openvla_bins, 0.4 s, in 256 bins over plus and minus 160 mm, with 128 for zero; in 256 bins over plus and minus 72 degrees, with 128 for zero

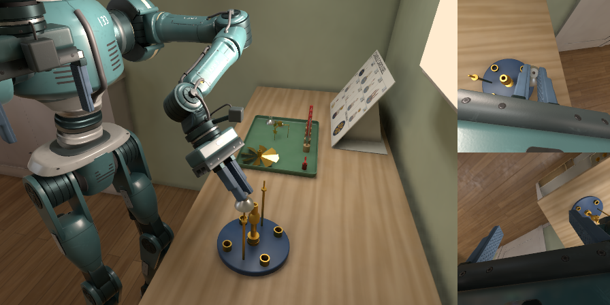R -263 -52 457, 1 85 53, 56 -44 70, 110. L 28 77 607, 55 83 6, -59 44 -68, 13. Base. Camera 598, -1 -85 -53

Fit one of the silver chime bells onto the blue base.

128 128 128 128 128 128 255 128 132 128 128 128 128 0 128 128 128
